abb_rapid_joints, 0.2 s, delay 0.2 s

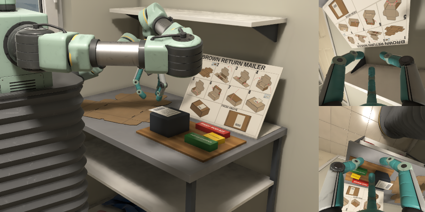R joints 88 46 -75 124 -129 127 123, 405 -199 243, 0 0 -100, 0 100 0, 44, tips 0 -30 147, 26 15 147, -26 15 147. L joints 51 18 -42 100 30 -70 -12, 713 60 281, 92 -28 -28, 17 91 -37, 44, tips 0 30 146, 26 -15 147, -26 -15 146. Torso joints 358. Base. Camera -235 -1189 592, 53 79 -31, 83 -55 1
T_ROB_R: MoveAbsJ [88.2,45.8,-75.3,123.7,-128.9,127.3,123.0], vmax, fine, tool0;
T_ROB_R: g_MoveTo 44.1;
T_ROB_R: Set_thumb [0.0,-30.4,147.0];
T_ROB_R: Set_index [25.9,14.9,146.5];
T_ROB_R: Set_middle [-25.9,14.9,146.5];
T_ROB_L: MoveAbsJ [50.8,18.2,-42.4,99.7,29.6,-70.3,-11.9], vmax, fine, tool0;
T_ROB_L: g_MoveTo 43.8;
T_ROB_L: Set_thumb [0.0,30.0,146.4];
T_ROB_L: Set_index [25.9,-14.8,146.6];
T_ROB_L: Set_middle [-25.6,-15.4,146.3];
Set_torso [358.0];
Set_base [0.0,0.0,0.0];

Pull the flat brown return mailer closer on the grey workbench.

T_ROB_R: g_MoveTo 44.4;
T_ROB_R: Set_thumb [0.0,-30.9,146.9];
T_ROB_R: Set_index [26.2,14.9,146.8];
T_ROB_R: Set_middle [-26.2,14.9,146.8];
T_ROB_L: MoveAbsJ [52.1,14.4,-36.4,102.6,36.6,-96.0,-7.2], vmax, fine, tool0;
T_ROB_L: g_MoveTo 44.2;
T_ROB_L: Set_thumb [0.0,30.8,146.9];
T_ROB_L: Set_index [25.9,-14.7,146.5];
T_ROB_L: Set_middle [-25.9,-15.5,146.4];
